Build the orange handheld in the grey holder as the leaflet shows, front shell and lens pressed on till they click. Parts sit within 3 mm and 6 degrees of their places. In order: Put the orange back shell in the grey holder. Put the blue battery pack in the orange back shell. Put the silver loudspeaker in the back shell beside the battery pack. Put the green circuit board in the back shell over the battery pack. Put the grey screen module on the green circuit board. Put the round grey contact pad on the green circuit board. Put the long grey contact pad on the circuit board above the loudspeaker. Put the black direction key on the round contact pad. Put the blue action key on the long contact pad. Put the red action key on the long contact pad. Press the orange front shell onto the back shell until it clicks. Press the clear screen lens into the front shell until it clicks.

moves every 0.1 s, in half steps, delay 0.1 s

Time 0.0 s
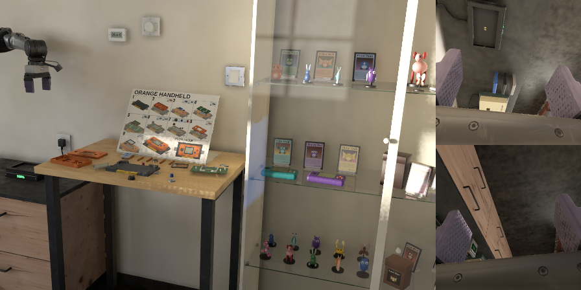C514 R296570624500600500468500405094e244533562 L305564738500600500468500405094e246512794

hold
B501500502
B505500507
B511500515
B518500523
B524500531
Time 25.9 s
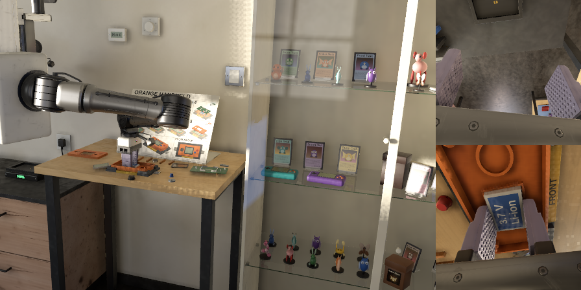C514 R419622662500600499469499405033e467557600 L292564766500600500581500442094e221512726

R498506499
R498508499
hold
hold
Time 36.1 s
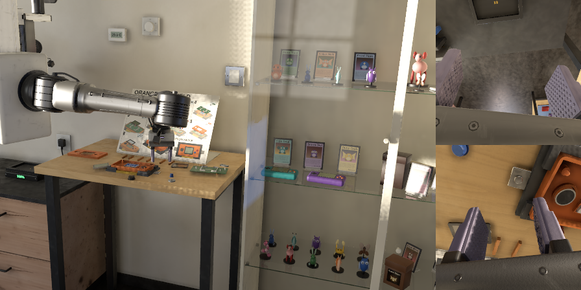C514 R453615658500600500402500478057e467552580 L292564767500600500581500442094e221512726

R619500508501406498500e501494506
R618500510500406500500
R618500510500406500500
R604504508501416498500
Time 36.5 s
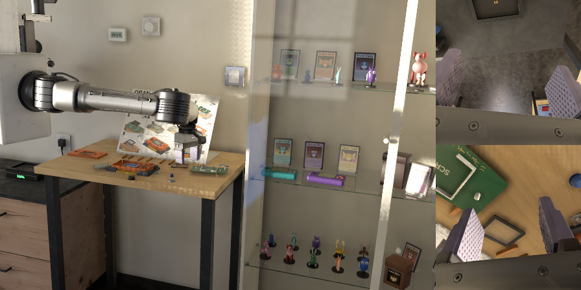C514 R477615660499600500437500423063e468550581 L292564767500600500581500442094e221512726

R587510506499430497500
R554512504499454497500
R524510504500478500500
R504508501
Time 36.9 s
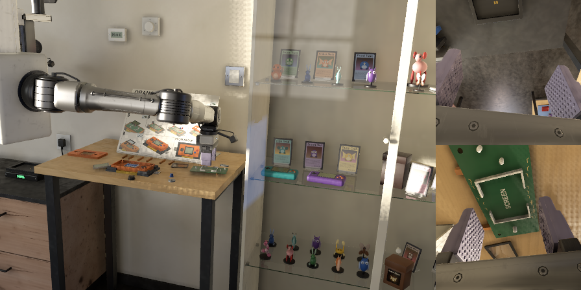C514 R496617661500600500481500402063e468552587 L292564767500600500581500442094e221512726

hold
hold
hold
hold
R500510500
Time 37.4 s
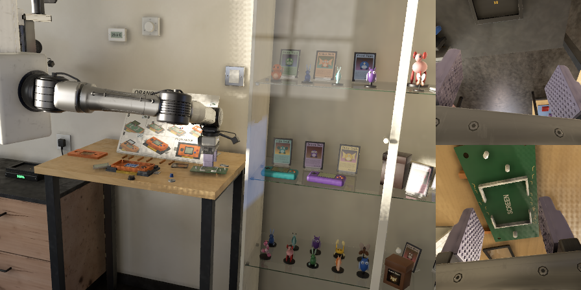C514 R496618661500600500483500401063e468552587 L292564767500600500581500442094e221512726

R497522501500498500500
R497526501
R497522501
R500514500
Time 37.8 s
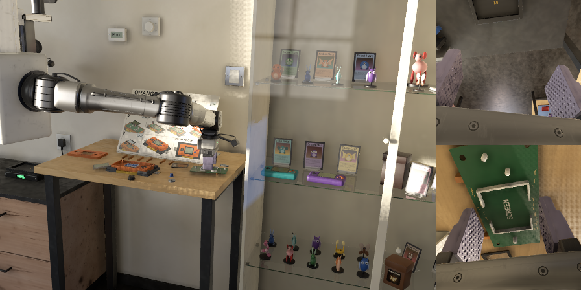C514 R496621661500600500484500401063e468553588 L292564767500600500581500442094e221512726

R500508500
hold
R500502500
R500500500500500500484
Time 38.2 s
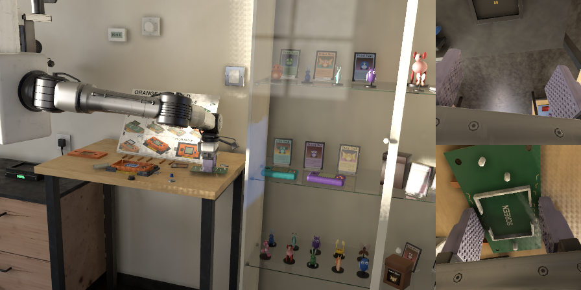C514 R496623661500600500484500401063e468554588 L292564767500600500581500442094e221512726

hold
hold
hold
hold
hold
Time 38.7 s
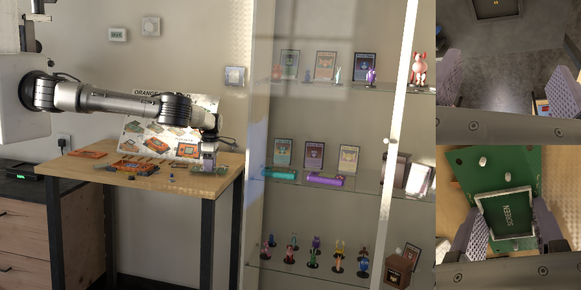C514 R496623661500600500484500401051e468554588 L292564767500600500581500442094e221512726

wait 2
R497490501
R488478500
R460462500500502500500
R425456499500504500500
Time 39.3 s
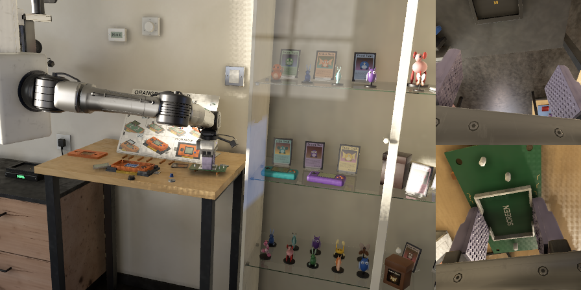C514 R494620661500600500484500401050e468554587 L292564767500600500581500442094e221512726

R391466499500506500500e499480468
R371484497500508500500e499488480
R362496496499510502500e499494490
R359500497499510502500
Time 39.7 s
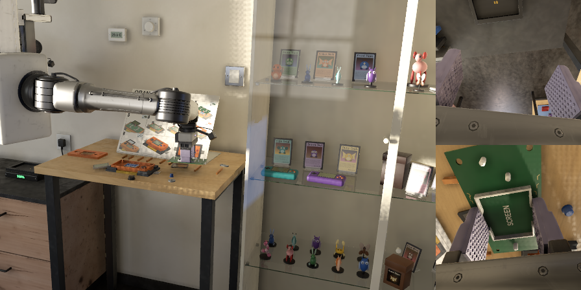C514 R471614661501600500479500402050e468550582 L292564767500600500581500442094e221512726

R361502498499508502500
R361502498499508502500
R361502498499508502500
R368502498500508500500
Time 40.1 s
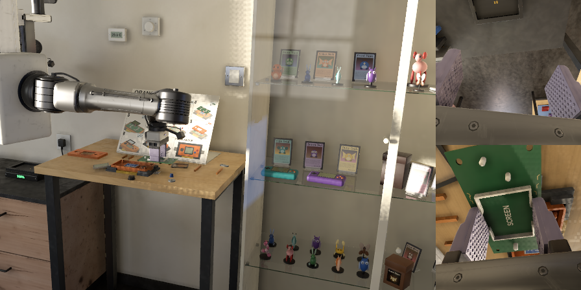C514 R443614661501600500473500404050e468551584 L292564767500600500581500442094e221512726

R394506498502506501500
R426512500501504503500
R462512499499502502500
R487510498
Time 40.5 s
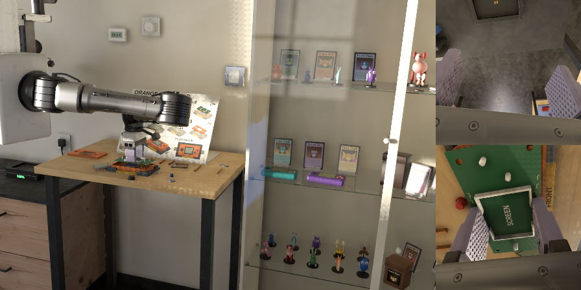C514 R423616660500600500469500405050e468554593 L292564767500600500581500442094e221512726

R498506499
hold
hold
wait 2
R502504501
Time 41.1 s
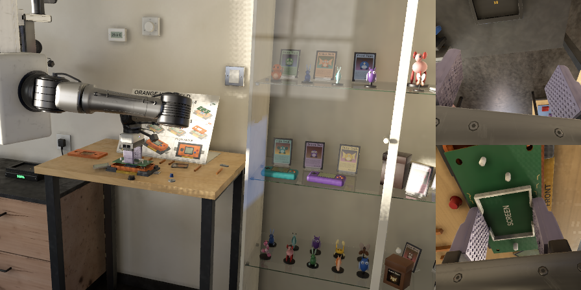C514 R422617660500600500469500405050e468555594 L292564767500600500581500442094e221512726

R503506499
R503510499
R501510498
R500512500
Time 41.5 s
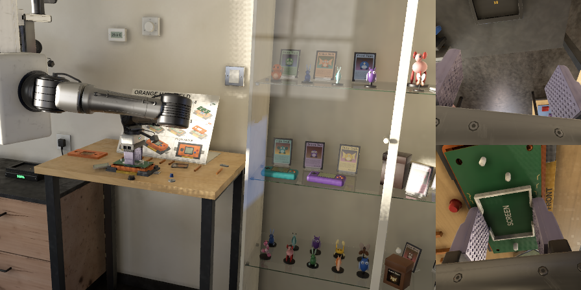C514 R423618660500600500469500405050e468556594 L292564767500600500581500442094e221512726

R500512500
hold
hold
R500500500
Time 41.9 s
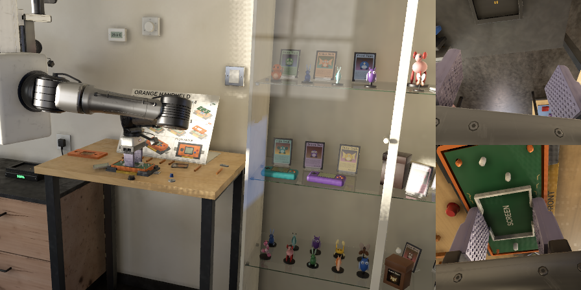C514 R423620660500600500469500405050e468557594 L291564767500600500581500442094e221512726

Re502492501
hold
hold
R501500498500500500510
R501500498500500500506
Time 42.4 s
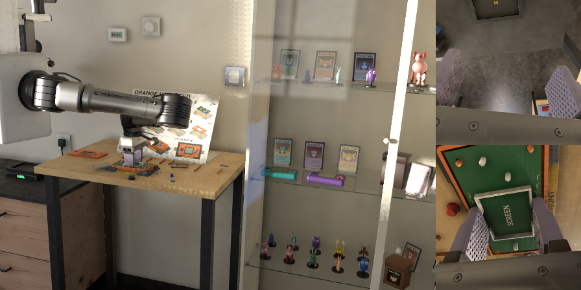C514 R423620660500600500469500405050e468556595 L292564767500600500581500442094e221512726

hold
hold
hold
hold
